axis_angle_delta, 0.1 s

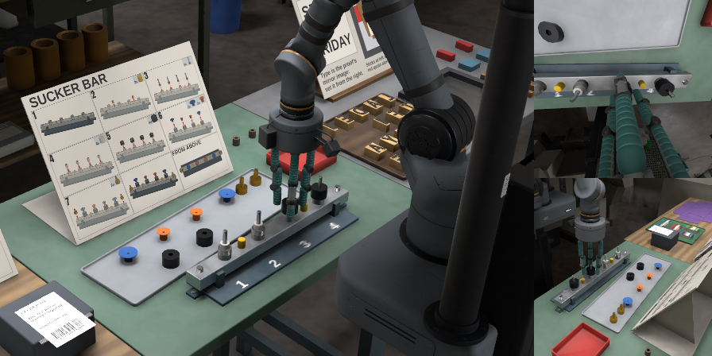R 440 -70 85, -1 0 -100, 68 -73 0, 42. Camera -469 1064 1046, 55 -64 -53, -74 -67 5

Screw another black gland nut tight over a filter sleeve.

position: 0.0 0.0 0.0; rotation: 0.01 0.00 1.00 27.5
